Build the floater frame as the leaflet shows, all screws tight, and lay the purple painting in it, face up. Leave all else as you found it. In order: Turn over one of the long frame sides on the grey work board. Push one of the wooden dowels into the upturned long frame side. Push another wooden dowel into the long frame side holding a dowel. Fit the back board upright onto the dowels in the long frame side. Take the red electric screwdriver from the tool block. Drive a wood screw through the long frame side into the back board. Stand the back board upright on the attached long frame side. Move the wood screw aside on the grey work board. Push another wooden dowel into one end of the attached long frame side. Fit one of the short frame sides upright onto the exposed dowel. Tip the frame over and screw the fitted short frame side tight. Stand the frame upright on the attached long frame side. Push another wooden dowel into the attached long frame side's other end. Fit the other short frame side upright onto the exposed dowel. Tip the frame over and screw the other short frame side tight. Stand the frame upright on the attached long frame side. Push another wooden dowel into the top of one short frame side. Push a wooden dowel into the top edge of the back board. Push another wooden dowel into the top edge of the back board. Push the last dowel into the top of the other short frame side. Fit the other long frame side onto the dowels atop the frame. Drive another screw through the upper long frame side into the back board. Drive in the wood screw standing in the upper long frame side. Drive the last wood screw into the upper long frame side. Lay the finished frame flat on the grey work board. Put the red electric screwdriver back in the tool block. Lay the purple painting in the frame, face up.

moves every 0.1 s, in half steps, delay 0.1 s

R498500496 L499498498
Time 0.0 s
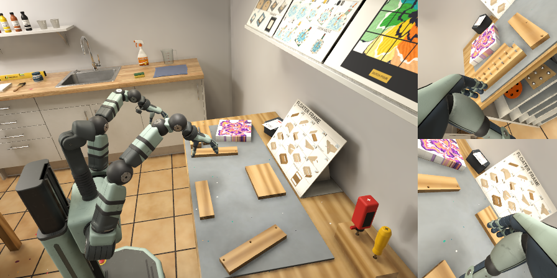C531 R484656483500600500594500533081t513490603i518589604m503590605r489590602e408640436 L420663574501600500406501467081t513510603i518411604m503411605r489410602e363631515

R498496496 L499496498
R499488498e503492501 L498488496e503490501
R499478498e503478501 L498476496e502478499
R498466496e503466501 L498466496e502466499
R498456496e504462503 L499458498e501460502
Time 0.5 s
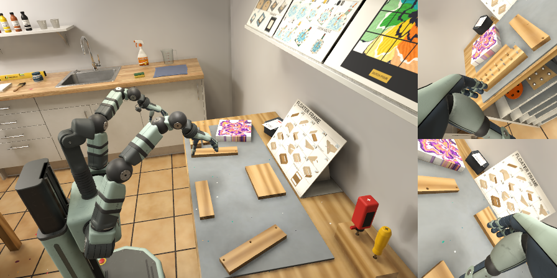C531 R484653483500600499594500533081t513490603i518589604m503590605r489590602e408638436 L420660574501600500406501467081t513510603i518411604m503411605r489410602e362629515

R499448498e506460506 L499448498e498456505
R499446498e505462509 L499442498e498456508
R498450496e505462504 L498448496e500458504
R498456496e503460501 L498454496e501458502
R498458496e503460501 L498456496e503458501
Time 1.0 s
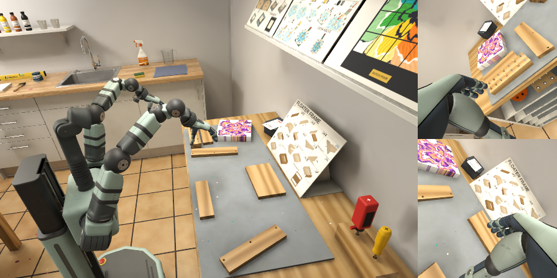C531 R484640483500600499594501533081t513490603i518589604m503590605r489590602e409628437 L420647574501600500406501467081t513510603i518411604m503411605r489410602e362618516

R498454496e504460503 L499454498e501458502
R499456498e503458501 L499456498e503456501
R499458498e502458499 L498458496e502458499
R498458496e502458499 L498458496e504458498
R497458495e503458501 L498456496e503458501
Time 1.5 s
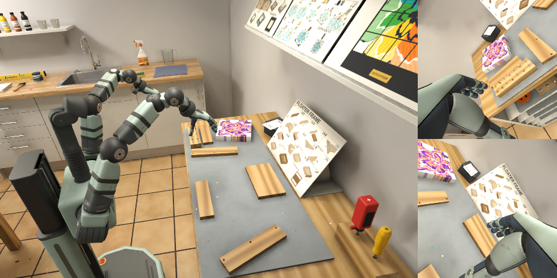C531 R484629483500600499594500533081t513490603i518589604m503590605r489590602e409616437 L420636574501600500405500467081t513510603i518411604m503411605r489410602e362607516

R498456496e504460503 L499456498e503458501
R499454498e504458503 L499454498e502458504
R499456498e503458501 L499456498e503458501
R498456496e503458501 L498454496e501458502
R498458496e503458501 L498456496e503458501
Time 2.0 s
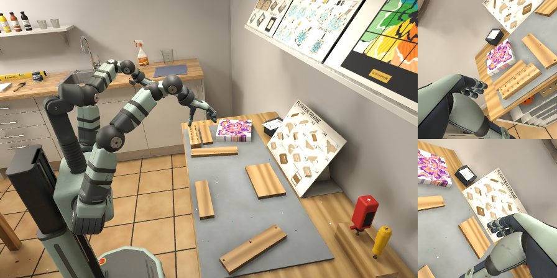C531 R484617483500600499594501533081t513490603i518589604m503590605r489590602e409605437 L420625574501600500406500467081t513510603i518411604m503411605r489410602e362595516

R498456496e503460501 L498454496e503458501
R498456496e503460501 L498456496e503458501
R498458496e503460501 L498458496e503458501
R498462496e502458499 L498462496e504458498
R498468496e501454493 L499468498e509458495
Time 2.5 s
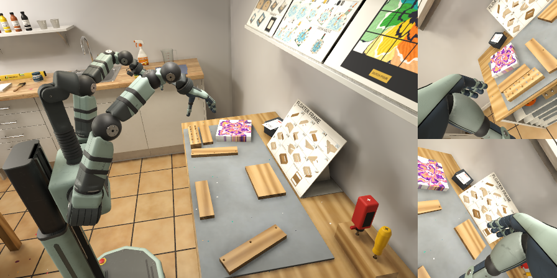C531 R484606483500600499594500533081t513490603i518589604m503590605r489590602e409594437 L420614574501600500405500467081t513510603i518411604m503411605r489410602e362584515

R498478496e502466495 L499478498e507470496
L500488496
hold
hold
hold
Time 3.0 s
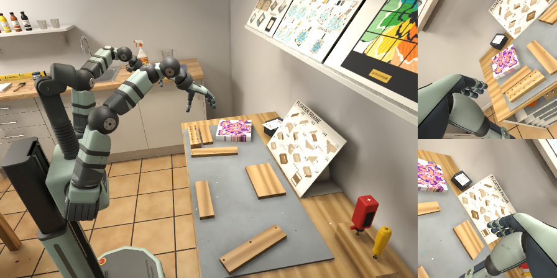C531 R484603483500600499594501533081t513490603i518589604m503590605r489590602e408587436 L420610574501600500406500467081t513510603i518411604m503411605r489410602e363578514

hold
hold
R498494496 L498494496
R498484496e503488501 L499484498e504486503
R498474496e503474501 L499472498e504474500
R498464496e502462499 L498462496e504462500
